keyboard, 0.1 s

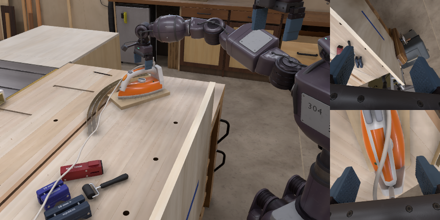R -110 572 1478, -4 100 1, -57 -3 82, 94. L 264 193 730, 0 100 0, 46 0 -89, 94. Camera 754, 0 50 87, 100 -1 0

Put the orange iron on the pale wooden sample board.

R> d2 r20 s3
